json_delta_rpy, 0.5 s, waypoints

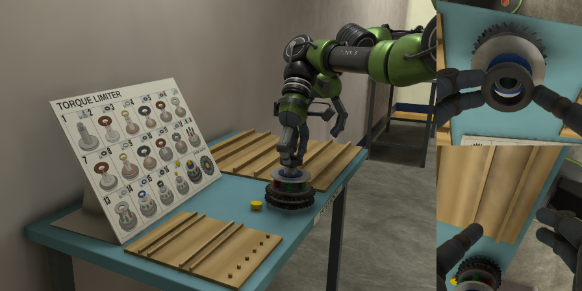R 278 -34 130, 0 0 -100, -91 -42 0, 55, tips 0 -36 145, 12 36 147, -12 36 146. L 285 178 103, 0 0 -100, -3 100 0, 41, tips 0 29 129, 12 -29 131, -12 -29 131. Base. Camera 14 1018 392, 46 -85 -28, -88 -47 0

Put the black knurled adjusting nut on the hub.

{"right": {"position": {"x": 0.0, "y": -0.1, "z": 0.0}, "thumb": {"thumb_x": 0.0, "thumb_y": -0.3, "thumb_z": 0.0}, "index": {"index_x": 0.0, "index_y": -0.2, "index_z": 0.2}, "middle": {"middle_x": 0.0, "middle_y": -0.6, "middle_z": 0.4}}, "left": {"position": {"x": 1.0, "y": 0.1, "z": -8.1}, "grip": 0.21, "thumb": {"thumb_x": 0.0, "thumb_y": -9.0, "thumb_z": -3.4}, "index": {"index_x": 0.0, "index_y": 7.4, "index_z": -2.6}, "middle": {"middle_x": 0.0, "middle_y": 7.4, "middle_z": -2.5}}}
